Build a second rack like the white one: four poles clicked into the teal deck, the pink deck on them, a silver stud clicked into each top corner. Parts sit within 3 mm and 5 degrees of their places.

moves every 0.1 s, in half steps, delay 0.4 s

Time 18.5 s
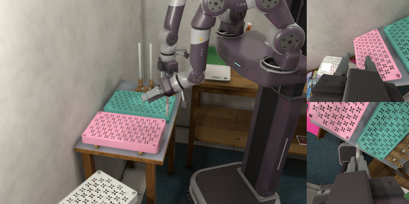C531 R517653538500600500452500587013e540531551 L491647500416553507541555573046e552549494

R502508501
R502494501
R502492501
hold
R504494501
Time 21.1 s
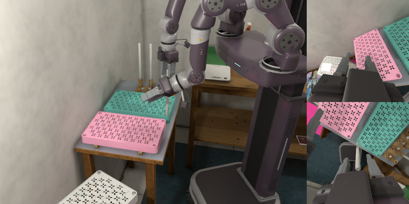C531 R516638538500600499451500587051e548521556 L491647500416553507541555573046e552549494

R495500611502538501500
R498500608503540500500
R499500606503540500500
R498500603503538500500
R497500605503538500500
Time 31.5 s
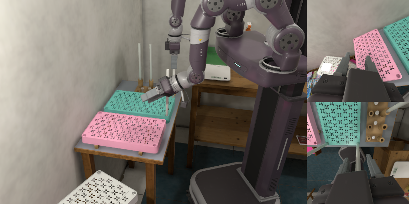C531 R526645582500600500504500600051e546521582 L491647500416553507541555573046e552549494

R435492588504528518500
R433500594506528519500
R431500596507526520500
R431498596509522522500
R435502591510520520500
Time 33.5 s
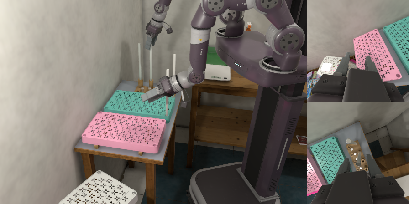C531 R494640624472595513542500591051e543525602 L491647500416553507541555573046e552549494

R504510498
R503502500
hold
hold
R501502498500500500460
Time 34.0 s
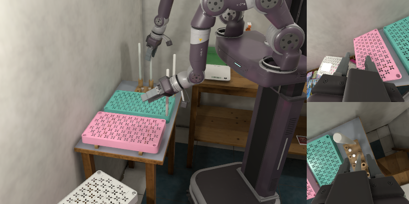C531 R494655624472595513542500591051e536536605 L491647500416553507541555573046e552549494

R501502498500500500460
R503502500500500500461 L501498498
hold
R504498498
R504472498
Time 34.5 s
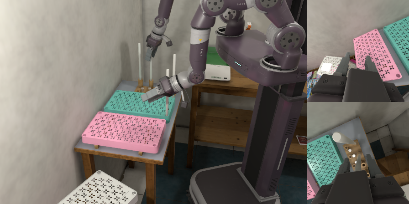C531 R494655624472595513542500591039e535535606 L491647500416553507541555573046e551549494

R503440500
R501410498
R496402492500498500500
R473428465500488500500
R446464438500478500500
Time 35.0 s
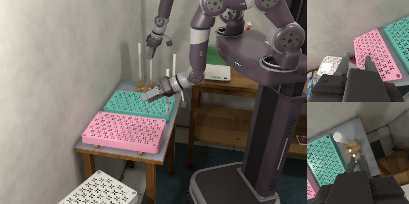C531 R494653624472595513542500591016e536534605 L491647500416553507541555573046e551549494

R428488422500474500500
R425498417500472500500
R427498416499474502500
R430498416499476502500
R429498418499476502500
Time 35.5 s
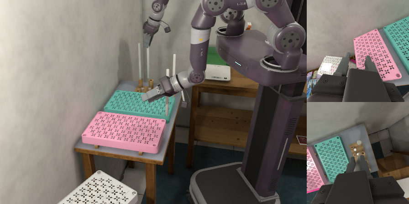C531 R489635618471595511535500594016e542522598 L491647500416553507541555573046e551549494

R427500416499476502500
R427498416499478502500
R427498416499480502500
R429500418499480502500
R429500418499482502500
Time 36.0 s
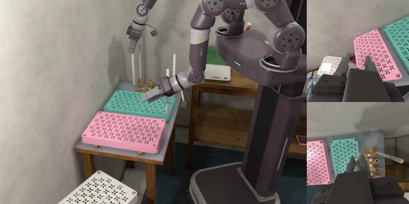C531 R469635597470595504512499599016e532528588 L491647500416553507541555573046e551549494

R426498418499484502500
R431502422499484502500
R446520438499488502500
R464536458499492502500
R485526479
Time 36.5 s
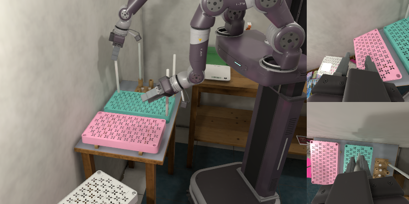C531 R449636575470595498494500600016e523539578 L491647500416553507541555573046e551549494

R498508493
hold
hold
hold
hold
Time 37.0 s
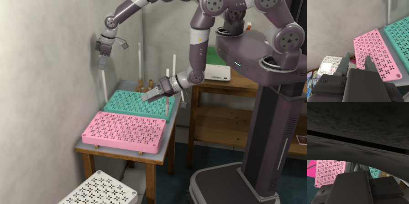C531 R437641561470595495485500599016e515554571 L491647500416553507541555573046e551549494

R501502481
R502506464
R503510465
R502512477500498503500
R503516490
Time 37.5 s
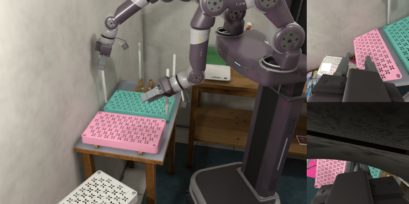C531 R437641561470595495485500599016e515554572 L491647500416553507541555573046e551549494

R504522498
R503530500
R503536500
R503534500
R503524500
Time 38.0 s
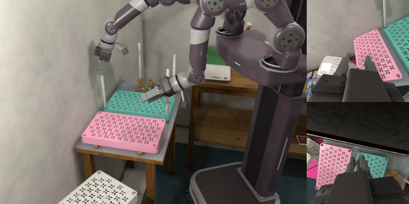C531 R437646555469595495484500599016e515557568 L491647500416553507541555573046e551549494

R503512500
hold
hold
hold
R503516500
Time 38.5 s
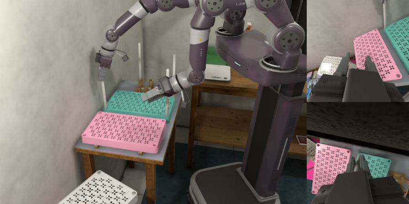C531 R436653555469595495484500599016e514563568 L491647500416553507541555573046e551549494

R504526501
R507532500
R507538500
hold
R507538500
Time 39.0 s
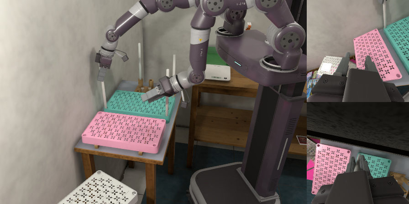C531 R436653555468595495484500599016e513563568 L491647500415553507541555573046e551549494

hold
hold
R509538502499500494534
hold
hold
hold
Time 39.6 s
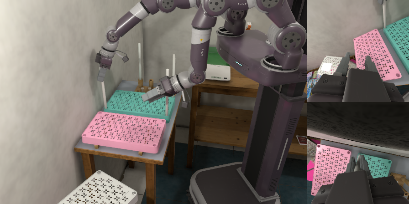C531 R436653555467594495484500599016e513564568 L492647499415553507540555573046e551549494

R508532503
R508506503
R506470502
R500424500
R504390501
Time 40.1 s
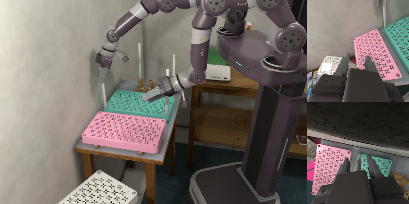C531 R436653554467594494484500599050e513564568 L492647499415553507540555573046e551549494

R514382508501502498500
R521394523501504498500
R534434555500510500500
R549474586500516500500
R558494600501518498500
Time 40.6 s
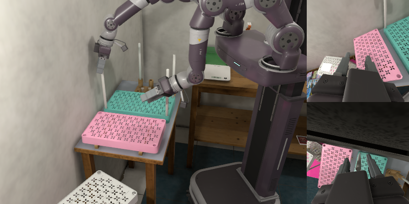C531 R436641555469595494484500599050e516554568 L490648500416553507541555573046e551549494

R561498600501520498500
R562498601501522498500
R562498601501522498500
R562500601500522500500
R562500601500522500500
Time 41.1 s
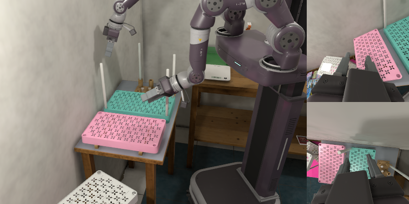C531 R447626574469595499495500600050e524536576 L491647500416553507541555573046e551549494

R562500601501524498500
R561498602501526498500
R561500602501526498500
R561502600501526498500
R553510584501522498500
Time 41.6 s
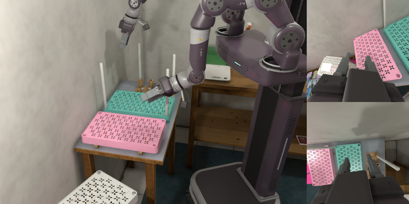C531 R463627600469595504516501599050e532527588 L491647500416553507541555573046e551549494

R542518564501518498500
R524514535
R509504512
R504498501
hold
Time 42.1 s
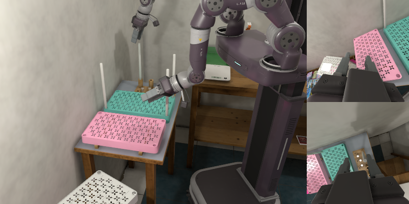C531 R477629625471595511536501593050e539524600 L491647500416553507541555573046e551549494

hold
hold
hold
R504498498
hold
hold
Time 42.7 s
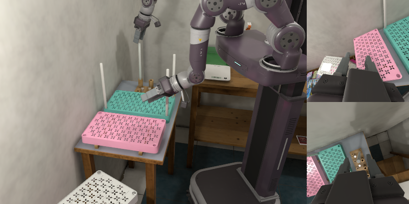C531 R478630628472595512539500592050e540525602 L491647500416553507541555573046e551549494

R503496500
hold
R501512498
R502536497
R502560497
R501576498
R501578498
R504568498
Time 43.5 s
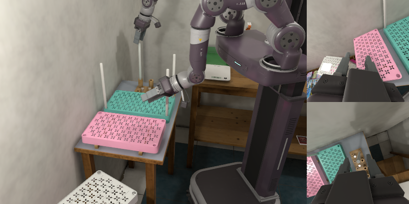C531 R479632628472595512539500592050e539526602 L491647500416553507541555573046e551549494

R504550498
R504534498
R504518498
hold
hold
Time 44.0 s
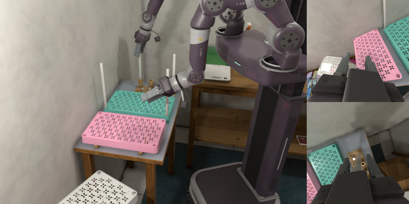C531 R479651628472595512539500592050e532538605 L491647500416553507541555573046e551549494

R500500500500502500460
R500500500500502500460
R501500498500500500464
R504502498
R504486498
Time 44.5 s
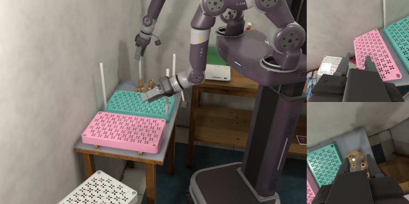C531 R479655628472595512539500592050e530541606 L491647500416553507541555573046e551549494

R503456500
R500424500
R502404497
R485414484500496500500
R453446463500486500500
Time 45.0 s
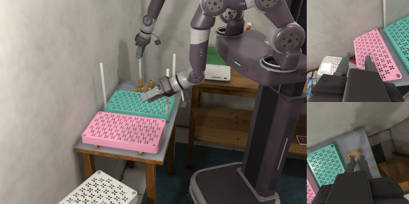C531 R479653628472595512539500592016e530541606 L491647500416553507541555573046e551549494

R426478445500480500500
R416496438500478500500
R415502437499478502500
R416502435499478502500
R430512443500482503500
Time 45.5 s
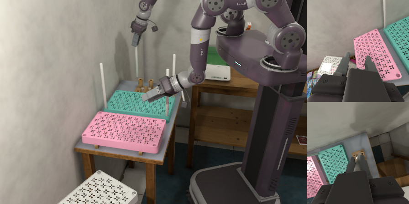C531 R472635623471595511533500594016e535529601 L491647500415553507541555573046e551549494

R451530459500488503500
R472534477499492502500
R489518492
hold
hold
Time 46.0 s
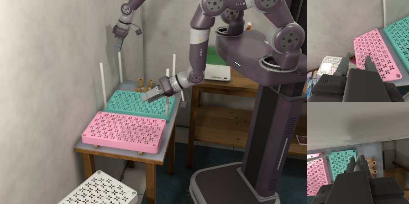C531 R451637607470595505516499599016e524540594 L491647500416553507541555573046e551549494

hold
hold
R499504482
R495508466
R495510469
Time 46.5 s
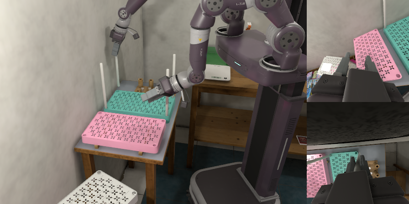C531 R448641606470595504513500599016e521545593 L491647500416553507541555573046e551549494

R499512482
R500518490
R502522497
R503530500
R504536498
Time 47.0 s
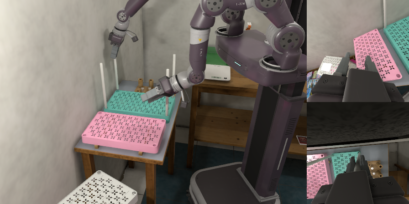C531 R447643601470595504514500599016e520546591 L491647500416553507541555573046e551549494

R502532497
R501522498
R503510500
R506506499
R506506499500500500500
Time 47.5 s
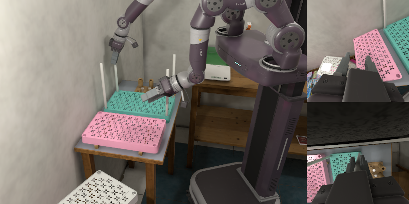C531 R447652600470595504514500599016e518551590 L491647500416553507541555573046e551549494

hold
hold
R504516498
R504524498
R506530499
R506534499
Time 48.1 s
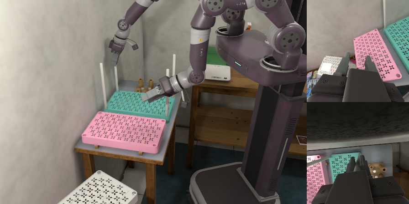C531 R447653600469595504513500599016e517553590 L491647500416553507541555573046e551549494

R506536499
hold
hold
R506536499499500494515 L502508497496506502500
R506530499 L510518490490512507500
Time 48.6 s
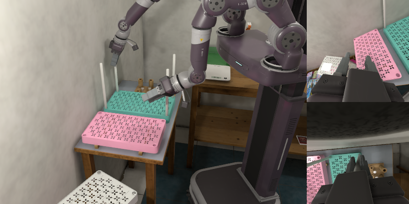C531 R446653600468594504514500599016e517555590 L492647499415553507540555573046e551549494

R506504499 L519530484484518511500
R506470499 L524534481481522516500
R500426500 L531536478480524517500
R504392501 L537534477479522519500
R514384505500502500500 L541534475479524519500
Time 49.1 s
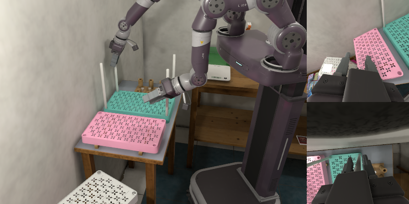C531 R447653600468595504514500599031e517554590 L493649498414551509542558569046e551552493

R519394514500508500500 L538536476480524517500
R537430540500520500500 L534538478480524517500
R559470568500530497500 L532540477477524518500
R571496580500536497500 L534538478477524518500
R575510578501538498500 L537538477478524516500
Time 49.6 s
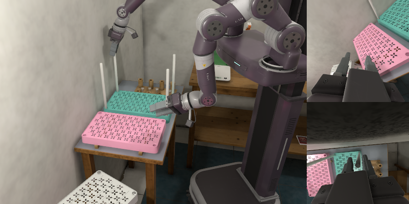C531 R447635600469595504514500599031e522541590 L500659493410540519544576547046e549567481

R572534564501536498500 L535538476480522517500
R566562546500532500500 L535538476480524517500
R550584520500522500500 L533540479478524516500
R538598499501514498500 L529544481480524517500
R531602488501508498500 L518552489481524519500
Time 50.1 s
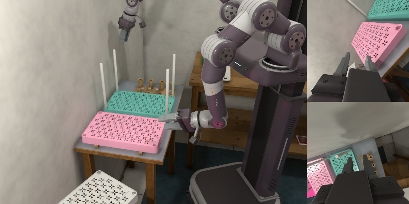C531 R461628616472595512539500592031e531530596 L509670487411531532539590520046e554584465

R527602483502506501500e487536500 L508560499486524519500e519578481
R526604482500506503500 L492560511494522515500
R526606482500506500500 L479554522500516510500
R524600485500506500500 L483530517501508506500
R525598483500506500500
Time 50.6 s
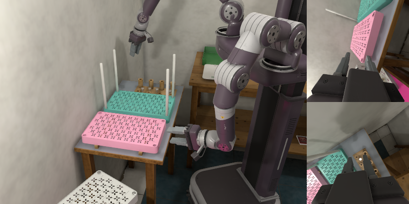C531 R473650621475595517556500583031e529540599 L516682481415524546524597495046e564600452

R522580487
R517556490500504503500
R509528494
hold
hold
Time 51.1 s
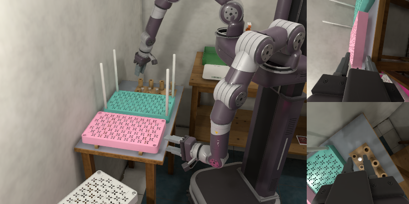C531 R480678617476595518560500580031e526562597 L513693485419517556514598490046e565615454

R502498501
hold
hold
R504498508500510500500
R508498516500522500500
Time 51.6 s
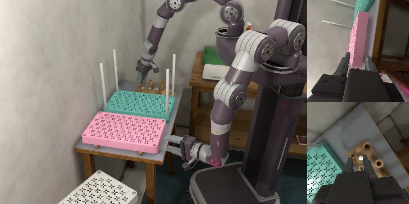C531 R482686615476595519562500579031e529570596 L513693484419518556514598490046e565614454

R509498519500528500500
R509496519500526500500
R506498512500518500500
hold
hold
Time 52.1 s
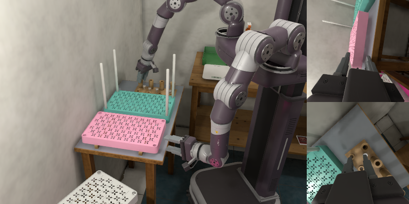C531 R482686617477595521568500574031e529571597 L513693484419518556514598490046e565614454

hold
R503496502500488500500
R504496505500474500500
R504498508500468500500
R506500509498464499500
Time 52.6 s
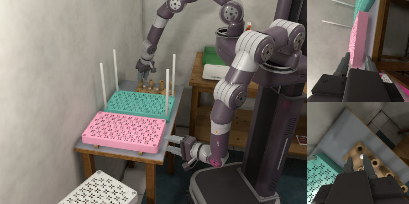C531 R483686620480595523577500564031e529571597 L513693484419518556514598490046e565614454

R507498508498464499500
R504498508500464500500
R502498507502468501500
R505498506502472501500
hold
